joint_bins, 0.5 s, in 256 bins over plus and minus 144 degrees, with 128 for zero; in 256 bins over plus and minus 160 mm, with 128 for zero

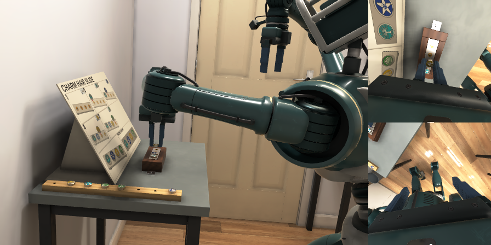R joints 146 34 -93 108 143 -101 79, 270 -101 1127, 0 0 -100, 0 -100 0, 110. L joints 98 27 -95 80 -83 90 -4, 532 130 870, 0 0 -100, -83 -55 0, 18. Torso joints 262. Base. Camera -107 899 1178, 56 -80 -23, -81 -58 7

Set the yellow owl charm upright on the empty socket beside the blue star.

128 128 128 128 128 128 128 255 128 127 128 127 128 128 127 1 128 128 128 128
